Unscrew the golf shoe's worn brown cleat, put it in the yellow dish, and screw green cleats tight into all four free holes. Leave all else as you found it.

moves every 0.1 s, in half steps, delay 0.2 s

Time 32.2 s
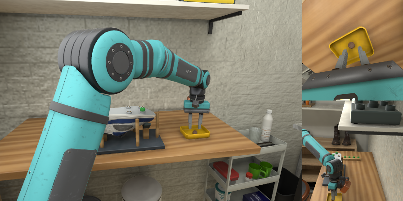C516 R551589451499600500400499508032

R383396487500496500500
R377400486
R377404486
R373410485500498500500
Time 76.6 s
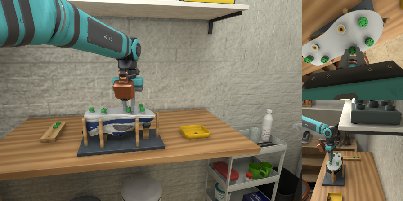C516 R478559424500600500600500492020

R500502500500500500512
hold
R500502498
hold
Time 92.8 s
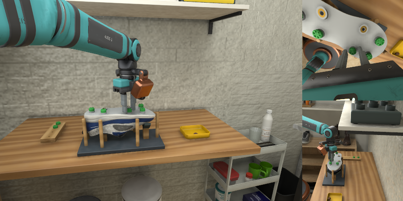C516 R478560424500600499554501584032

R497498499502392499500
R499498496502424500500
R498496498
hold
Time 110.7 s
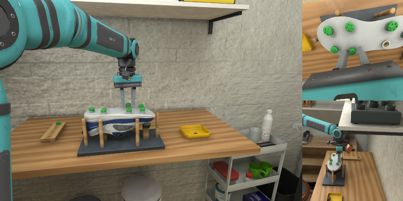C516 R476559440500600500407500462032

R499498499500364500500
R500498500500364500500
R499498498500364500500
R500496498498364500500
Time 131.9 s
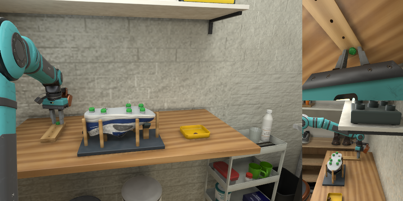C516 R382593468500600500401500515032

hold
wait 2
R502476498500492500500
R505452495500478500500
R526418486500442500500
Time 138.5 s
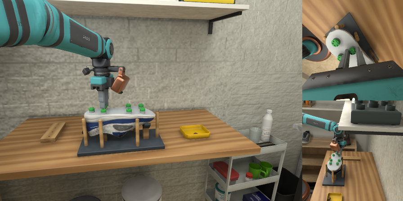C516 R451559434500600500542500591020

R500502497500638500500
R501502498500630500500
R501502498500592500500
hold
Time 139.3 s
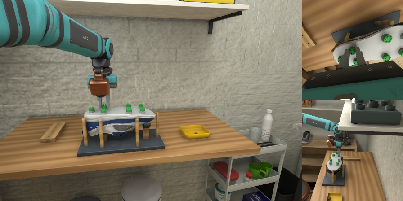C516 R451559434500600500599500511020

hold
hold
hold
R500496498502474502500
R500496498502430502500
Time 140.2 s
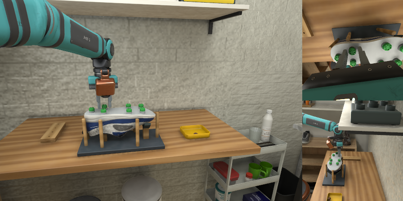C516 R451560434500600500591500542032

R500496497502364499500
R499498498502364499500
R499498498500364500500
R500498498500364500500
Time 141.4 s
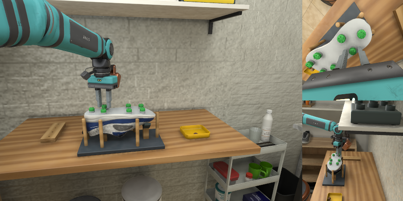C516 R451559434500600500400500509032

R500498498500364500500
R501498498499364502500
R500498497499364502500
R500496497500364500500
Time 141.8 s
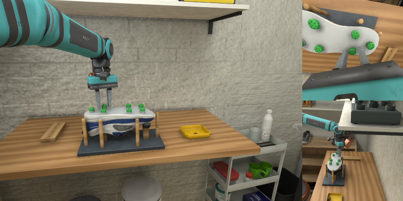C516 R451559434500600500420500440032

R499496498500364500500
R499496498500364500500
R500498498500364500500
R500498498500364500500
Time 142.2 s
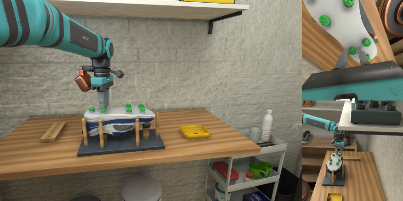C516 R451559434500600500491500400032

R501498498500364500500
R501498498500364500500
R499498499500388500500
R499498498500434500500
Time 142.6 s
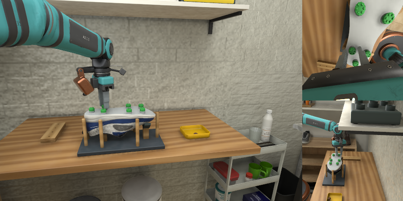C516 R451559434500600500575500434032

R499498498500474500500
hold
R499498498500500500468
hold
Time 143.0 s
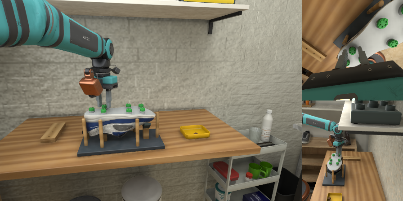C516 R451559434500600500595500469032

hold
hold
R501496497500526500500
R501496497500570500500
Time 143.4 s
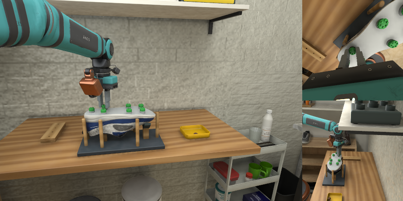C516 R451559434500600500595500469020

R501498497500610500500
R501498497500630500500
R500498497500636500500
R501498498500636500500
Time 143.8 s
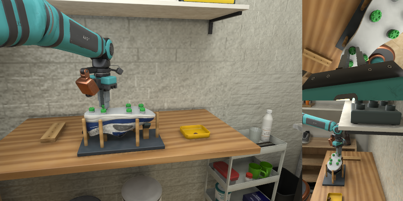C516 R451559434500600500579500439020

R501498498500636500500
R501498498500636500500
R500498498502638500500
R500498498502638500500
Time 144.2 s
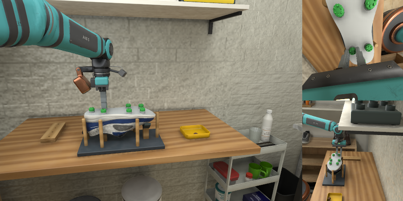C516 R451559434501600500509499400020

R501498497503636501500
R501498497501636502500
R501498499500636500500
R501498498500636500500
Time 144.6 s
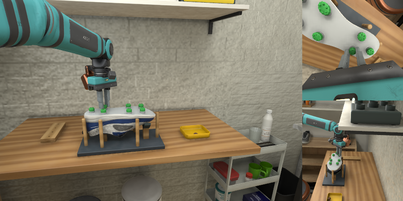C516 R451559434500600499431500427020

R501498498501636498500
R500498498500636498500
R500498498500636498500
R500498498500636498500
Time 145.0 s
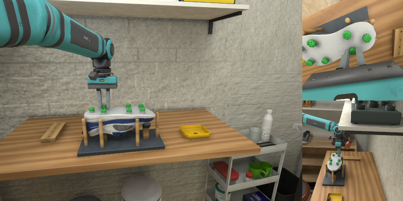C516 R451560434499600500401499513020

R501498497499636498500
R500498497500636497500
R500498497498636499500
R499498497500636500500
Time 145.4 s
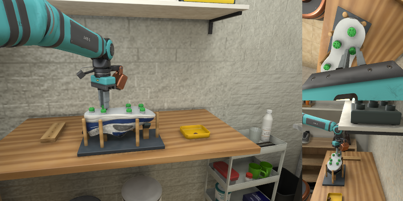C516 R451560434499600500435500576020

R501498498500636500500
R500498498500636500500
R500498498500636500500
R499498498500636500500
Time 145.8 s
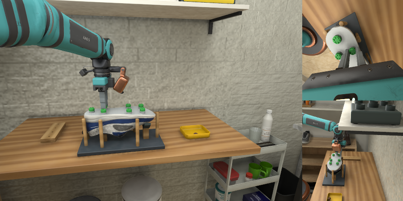C516 R451560434500600500523500597020

R499498498500636500500
R500498500500636500500
R500498500500612500500
R501498498500568500500
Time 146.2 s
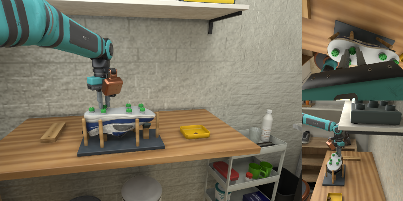C516 R451560434500600500582500557020

R500498498
hold
hold
R500498498502500500512
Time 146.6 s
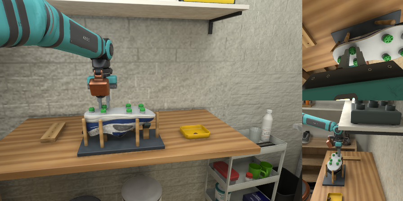C516 R451560434500600500599500510020

hold
hold
hold
R500498498500492500500
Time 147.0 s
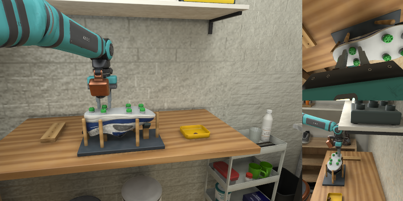C516 R451560434500600500599500510032

R500498498500454500500
R500498498500408500500
R500498498500376500500
R499496497500366500500
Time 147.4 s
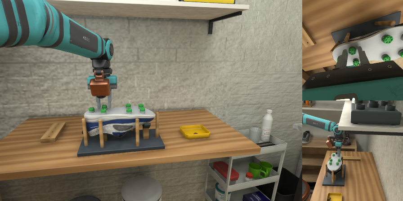C516 R451560434500600500598500518032

R498496499500364500500
R499496499500364500500
R499498498500364500500
R501498497500364500500
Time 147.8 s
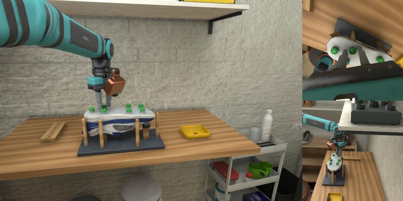C516 R451560434500600500557500582032

R500498498500364500500
R500498498502364500500
R500498498502364500500
R499498497502364501500
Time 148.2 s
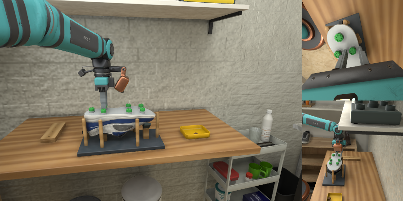C516 R451560434500600499468501595032

R500498497500364500500
R499498498500364500500
R501498497500364500500
R499498498500364500500
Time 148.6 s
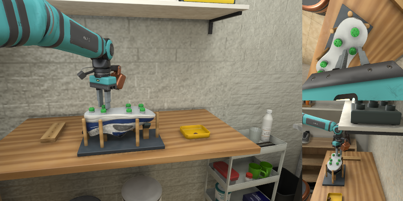C516 R451560434500600500408500539032

R500498498500364500500
R500496498502364500500
R501496498502364501500
R501496498500364500500
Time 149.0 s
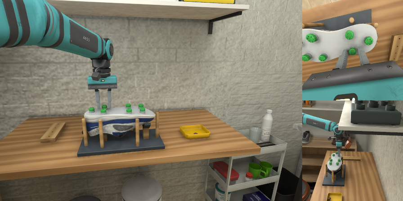C516 R451560434500600500409500458032

R499498499500364500500
R499498498498364501500
R499498498498364501500
R502498498500364500500
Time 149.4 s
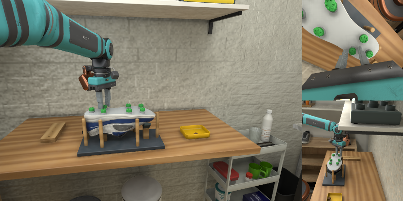C516 R451560434500600500470500405032

R500498498500362500500
R500498498500362500500
R499498497500364500500
R498498499500372500500
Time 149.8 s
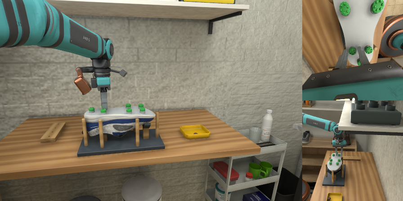C516 R451560434500600500542500409032

R500498497500410500500
hold
hold
R499498498500500500468
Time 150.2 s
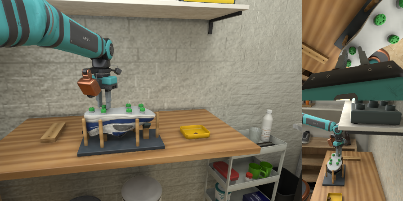C516 R451560434500600500593500464032

hold
R499498498500500500500
hold
R499498498500508500500
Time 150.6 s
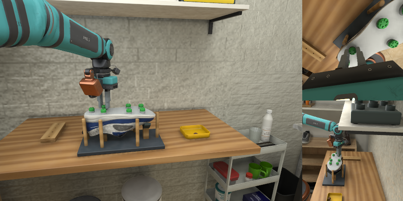C516 R451560434500600500595500469021

R499498498500546500500
R499498498500592500500
R501498497500624500500
R501498497500634500500
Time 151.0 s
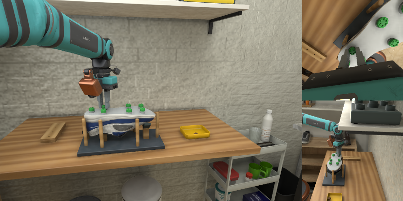C516 R451560434500600500589500455020

R501498499500636500500
R501498498500636500500
R501498498500636500500
R500498498500636500500
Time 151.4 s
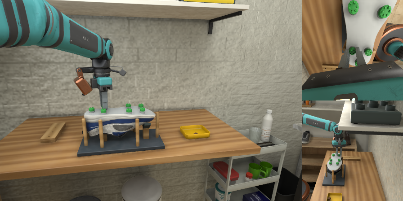C516 R451560434500600500538500408020

R502498498500636500500
R501498498502636500500
R501498497502636499500
R500498497502636499500
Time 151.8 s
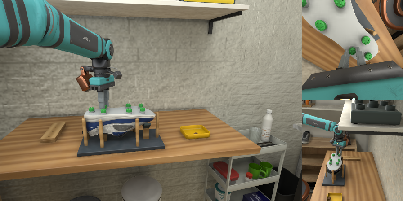C516 R451560434500600499448499415020

R500498497500636500500
R501498498500636500500
R501498498500636500500
R500498498500636500500
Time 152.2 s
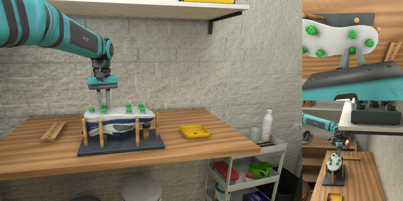C516 R451560434500600500404500471020

R500498498500636500500
R501498497500636500500
R501498497500636500500
R500498497500636500500
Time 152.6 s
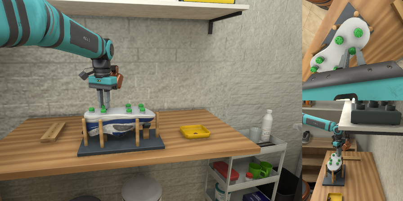C516 R451560434500600500414500552020

R500498497498636499500
R499498497498636499500
R498498498500636500500
R500498498500636500500
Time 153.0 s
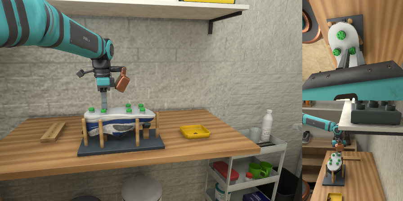C516 R451560434500600500491500600020

R500498498500636500500
R500498500500638500500
R500498500500638500500
R500498500500630500500
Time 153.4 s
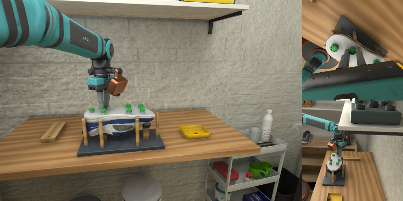C516 R451560434500600500568500573020

R500498500500590500500
hold
hold
hold
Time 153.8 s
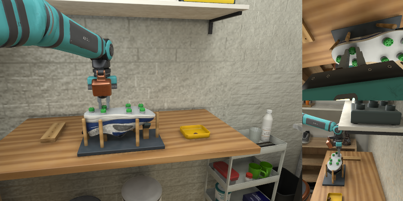C516 R451560434500600500599500515020

hold
R500498500502500500512
hold
hold
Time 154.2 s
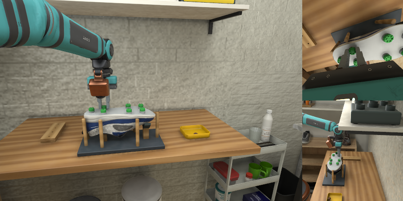C516 R451560434500600499599500510020

hold
R500498498500478500500
R500498498500440500500
R500498498500406500500
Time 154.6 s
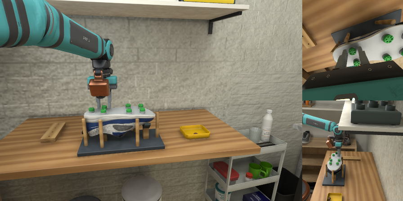C516 R451560434500600500599500512032

R499496496500388500500
R499496497500384500500
R499496497500384500500
R500498497501384499500
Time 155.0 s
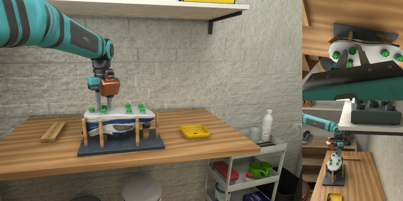C516 R451560434500600500573500568032

R500498497502384499500
R499498498502384499500
R499498498500384500500
R500498498500406500500
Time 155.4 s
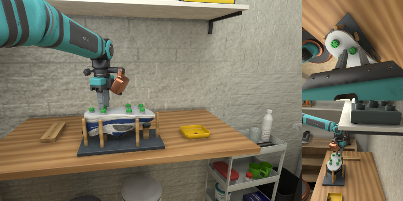C516 R451560434500600500520500598032

R500498498500444500500
hold
hold
R499498497500500500468
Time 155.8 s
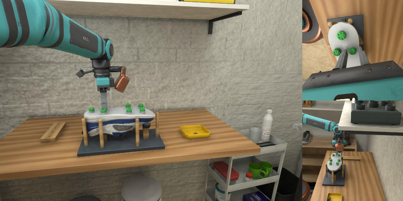C516 R451560434500600500469500595032

hold
hold
hold
R501498498500526500500
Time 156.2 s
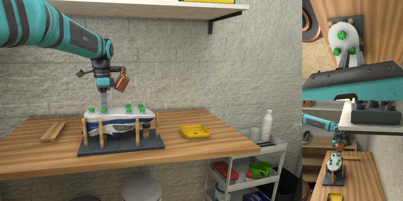C516 R451560434500600500469500595020

R501498498500570500500
R501498498500610500500
R500498498500630500500
R500498498500634500500
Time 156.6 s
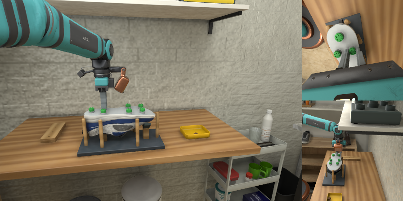C516 R451560434500600500502500600020

R500498498500636500500
R499498498500636500500
R499498498500636500500
R500498497500618500500
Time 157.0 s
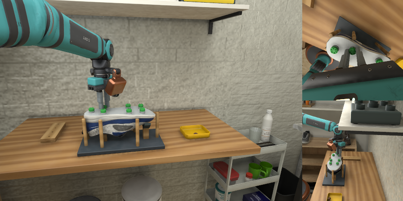C516 R451560434500600500575500566020

R501498498500586500500
R501498498500550500500
R500498498500524500500
hold
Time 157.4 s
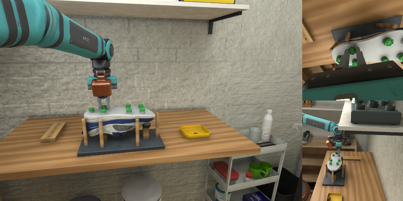C516 R451560434500600500598500517021

hold
hold
R500498498500502500512
hold
hold
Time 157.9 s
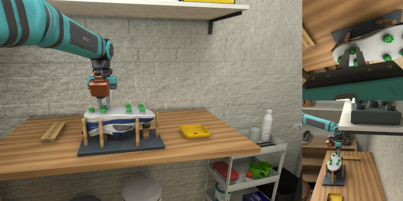C516 R451560434500600500599500511020

hold
R500486498
R500466498
R500438498500500500540
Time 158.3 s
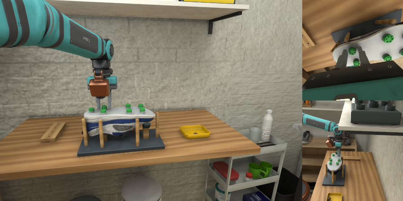C516 R451560434500600500599500511032

R498414498500500500540
R498410498500500500540
R500426498500500500540
R500454498500500500537
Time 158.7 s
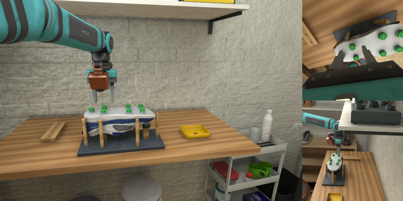C516 R451549434500600500599500510073

R500478498
hold
hold
hold
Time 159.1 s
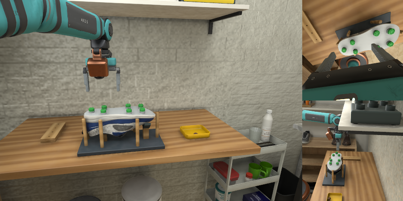C516 R451542434500600500599500510110

hold
hold
hold
hold
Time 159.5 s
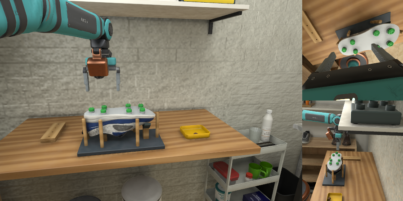C516 R451542434500600500599500510110

hold
hold
hold
